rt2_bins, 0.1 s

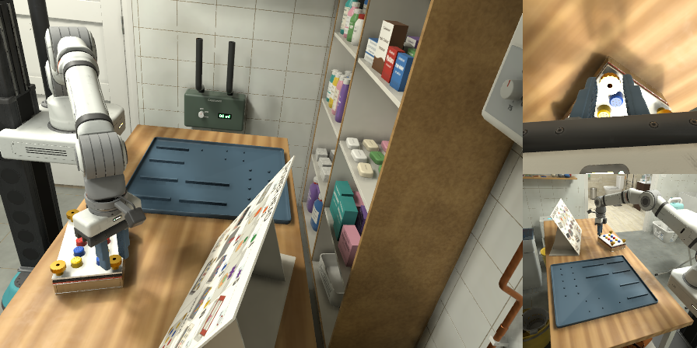R 407 -639 77, 0 0 -100, -57 -82 0, 31. Base. Camera 643 -1196 614, 4 86 -50, 99 1 10

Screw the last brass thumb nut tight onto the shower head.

0 128 128 128 128 129 169 183 128 128 128
